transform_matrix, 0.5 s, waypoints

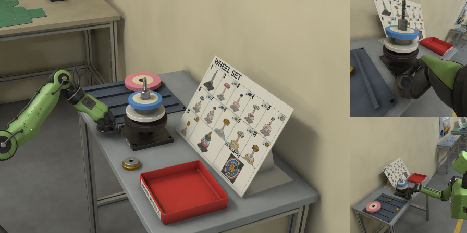R 524 -396 39, 41 8 -91, 20 -98 0, 27, tips 15 17 124, 16 73 125, 6 45 63, -10 43 56. Base. Camera -338 -1612 930, 61 62 -50, 72 -69 2
matrix: 0.889 0.198 0.413 0.524 0.179 -0.980 0.084 -0.396 0.421 -0.001 -0.907 0.039; gripper: 0.027; thumb: 0.015 0.017 0.124; index: 0.016 0.073 0.125; middle: 0.006 0.045 0.063; ring: -0.010 0.043 0.056
base: 0.000 0.000 0.000

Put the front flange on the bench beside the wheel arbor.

matrix: 0.884 0.206 0.421 0.522 0.181 -0.979 0.099 -0.397 0.432 -0.011 -0.902 0.017; gripper: 0.012; thumb: 0.018 0.041 0.119; index: 0.018 0.050 0.119
